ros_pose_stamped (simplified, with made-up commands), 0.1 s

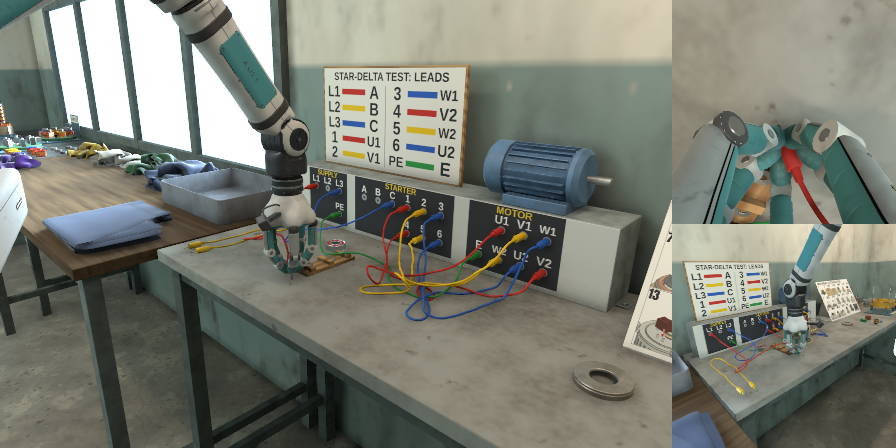R 587 188 28, 0 0 -100, 17 99 0, 13, tips 0 -11 143, 9 -2 145, 11 11 144, -11 11 144, -9 -3 145. Camera 290 -667 403, 40 86 -31, 91 -42 -1
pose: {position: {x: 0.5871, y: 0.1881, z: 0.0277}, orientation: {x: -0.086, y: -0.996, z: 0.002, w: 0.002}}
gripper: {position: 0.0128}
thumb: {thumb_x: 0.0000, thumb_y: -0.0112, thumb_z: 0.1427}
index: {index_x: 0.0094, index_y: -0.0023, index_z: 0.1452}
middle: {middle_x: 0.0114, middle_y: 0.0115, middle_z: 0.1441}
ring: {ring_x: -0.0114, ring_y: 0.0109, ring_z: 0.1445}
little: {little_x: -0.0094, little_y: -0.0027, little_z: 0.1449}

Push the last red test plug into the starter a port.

pose: {position: {x: 0.5883, y: 0.1942, z: 0.0285}, orientation: {x: -0.086, y: -0.996, z: 0.002, w: 0.002}}
gripper: {position: 0.0000}
thumb: {thumb_x: 0.0000, thumb_y: -0.0052, thumb_z: 0.1397}
index: {index_x: -0.0076, index_y: 0.0027, index_z: 0.1342}
middle: {middle_x: 0.0005, middle_y: 0.0015, middle_z: 0.1356}
ring: {ring_x: 0.0003, ring_y: -0.0002, ring_z: 0.1352}
little: {little_x: 0.0067, little_y: 0.0025, little_z: 0.1339}
